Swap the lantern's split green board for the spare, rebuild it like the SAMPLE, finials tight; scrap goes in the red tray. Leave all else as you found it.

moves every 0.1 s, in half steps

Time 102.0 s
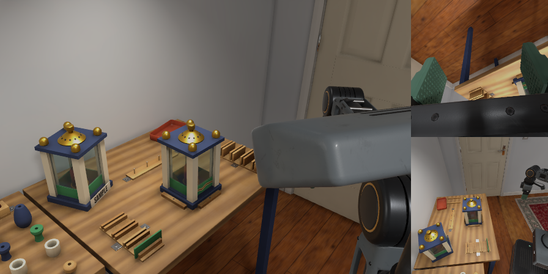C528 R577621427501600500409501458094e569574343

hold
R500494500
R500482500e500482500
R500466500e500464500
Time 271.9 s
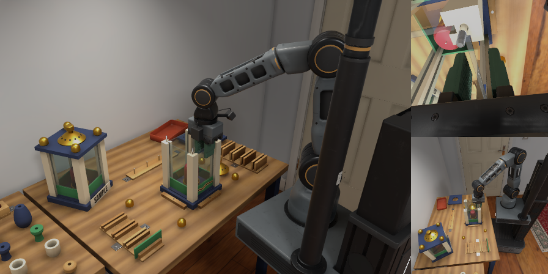C528 R503640486500600501577501436024e576555463

R500498500500500500476
hold
R500500500
hold
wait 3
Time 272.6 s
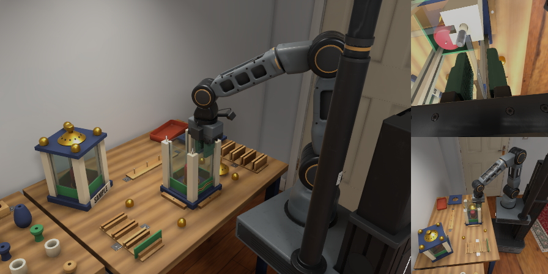C528 R502640486500600501577501436016e576555463

hold
hold
hold
hold
hold
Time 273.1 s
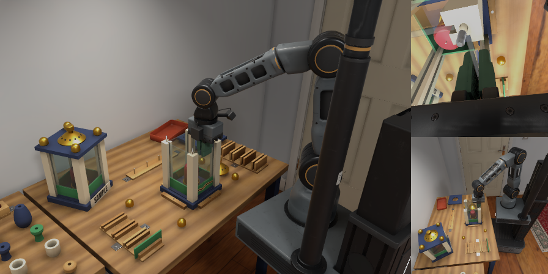C528 R502640486500600501577501436005e576555463

R500478500
R500456500
R500440500
R500432500
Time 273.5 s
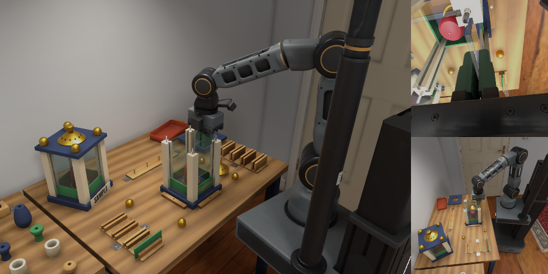C528 R502631486500600501577501436004e579554462

R500422500
R500414500
R500412500498498499500
R500410500
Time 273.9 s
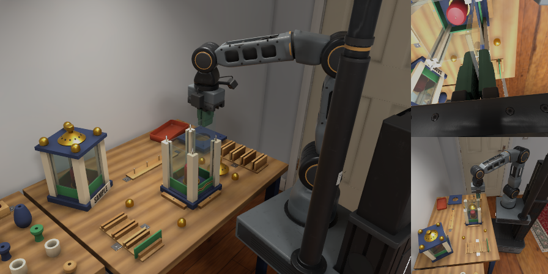C528 R503612486500600500577500436004e583554460

R502408504
R508410513
R529430540
R551458569
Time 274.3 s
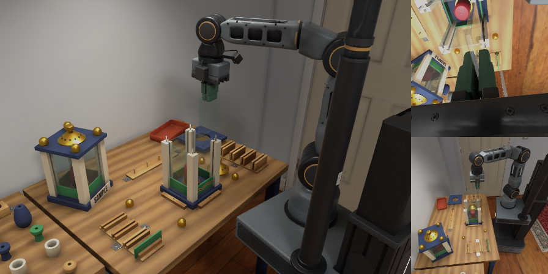C528 R507596491500600500577500436004e584554460

R563492586
R567518591
R567538591
R566548590
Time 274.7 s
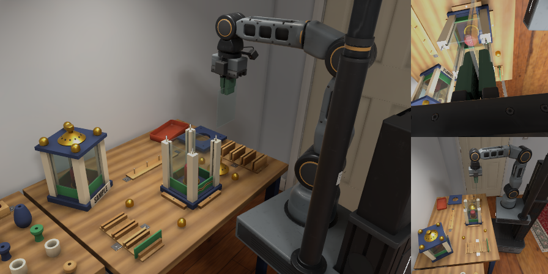C528 R521600510500600499577500436004e587554458

R563554586503500499500
R563560583
R562564581
R559568581
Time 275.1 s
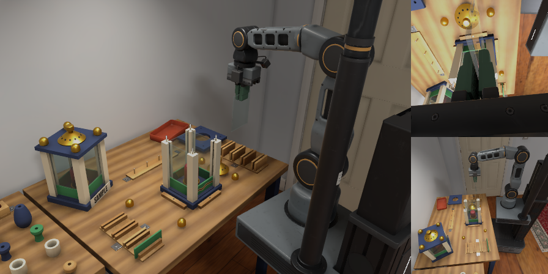C528 R534612528500600499577500437004e585554459

R557572577
R555578574
R552582567
R545584560503502499500
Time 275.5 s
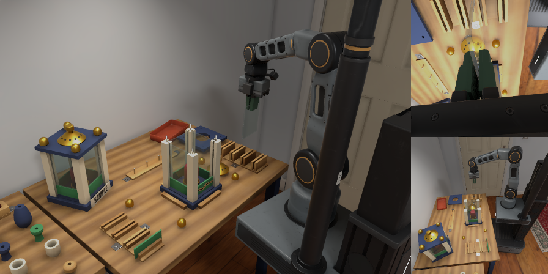C528 R545628543500600499577500436004e580555468

R531574541
R518560524
R508534510
R503512502500500500500
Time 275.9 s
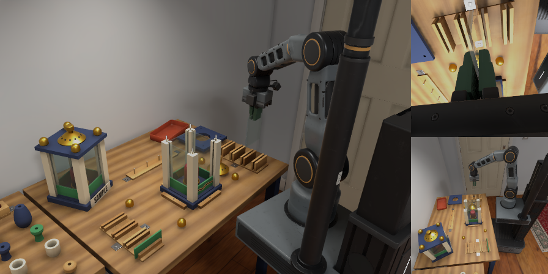C528 R549638547500600500577500436004e578556474

hold
hold
R490512482500500500507
R481520464
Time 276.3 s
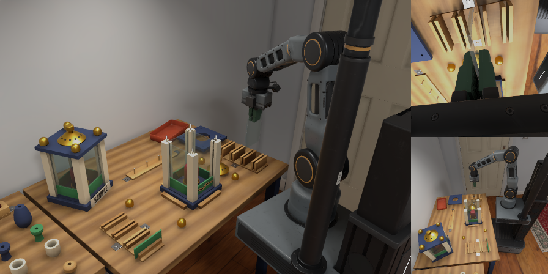C528 R548640545500600500577500436004e578556474

R481520464
R487516475
R494518487
R497518493
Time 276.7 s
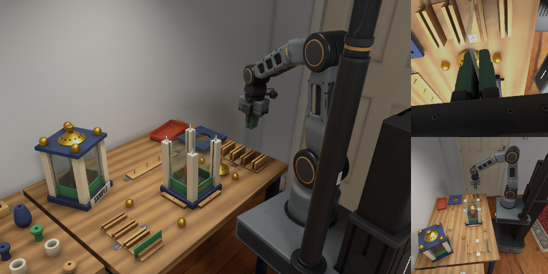C528 R545644540500600500577500436005e578555472

R498516499
R500514500
hold
hold
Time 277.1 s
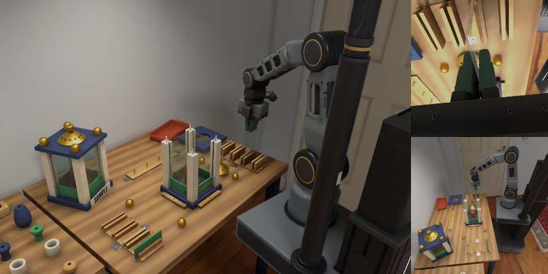C528 R545647540500600500577500436005e578556473

hold
R500516500
R500530500
R500534500
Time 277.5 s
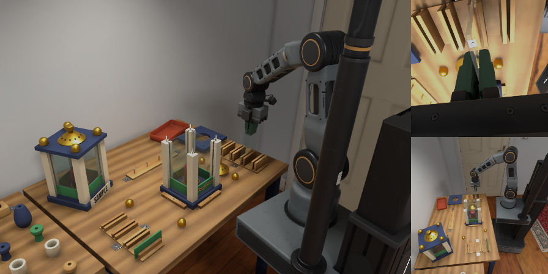C528 R545651540500600500577500436005e577556474

R501526498
R501520498
R500516500
hold
